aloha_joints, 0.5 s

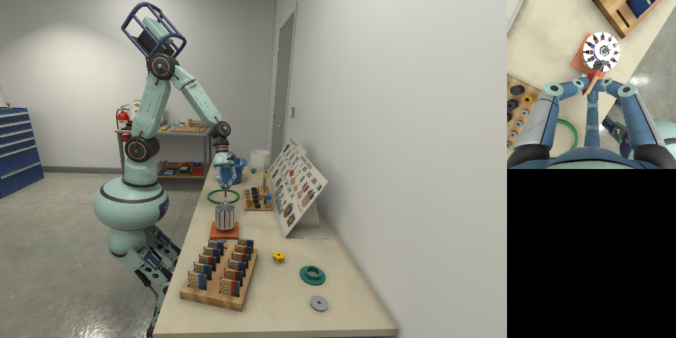R joints 6 5 129 -43 35 -153, 358 -141 183, 11 -42 -90, -99 -7 -9, 4, tips 0 -12 147, 6 6 144, -6 6 144. Torso joints 247. Base. Camera 407 -1137 612, 7 94 -33, 100 -6 5
[0.100, 0.086, 2.258, -0.759, 0.614, -2.662, 0.03, 0.000, -0.012, 0.147, 0.006, 0.006, 0.144, -0.006, 0.006, 0.144, 0.247, 0.000, 0.000, 0.000]

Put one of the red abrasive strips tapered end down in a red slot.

[0.100, 0.098, 2.263, -0.776, 0.601, -2.641, 0.00, 0.000, -0.002, 0.141, 0.000, 0.000, 0.140, 0.000, 0.000, 0.139, 0.247, 0.000, 0.000, 0.000]
